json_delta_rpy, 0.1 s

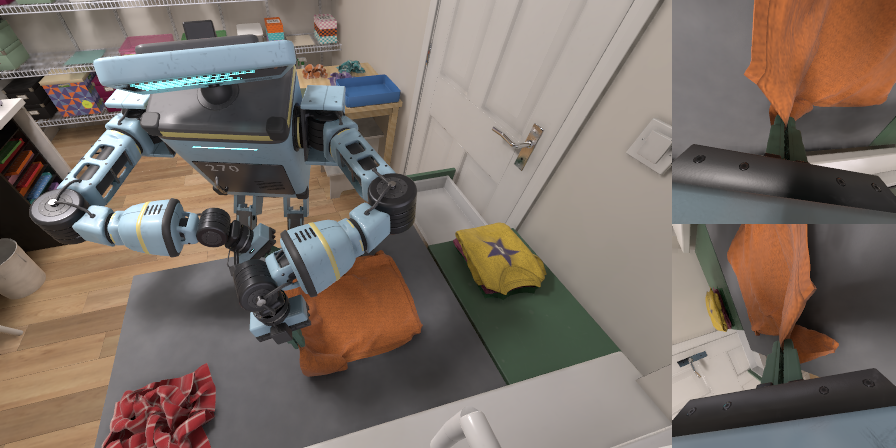R 337 164 878, -13 72 -69, 21 -66 -72, 3. L 556 230 876, 7 30 -95, -27 92 27, 3. Base. Camera 832 333 1553, -68 -5 -73, -7 100 0

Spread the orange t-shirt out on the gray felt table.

{"right": {"position": {"x": 1.8, "y": -7.9, "z": -5.9}, "rotation": {"roll": 0.3, "pitch": 0.3, "yaw": 0.1}, "grip": 0.05}, "left": {"position": {"x": 2.0, "y": -7.7, "z": -5.8}, "rotation": {"roll": 1.7, "pitch": 0.4, "yaw": 0.0}, "grip": 0.04}}
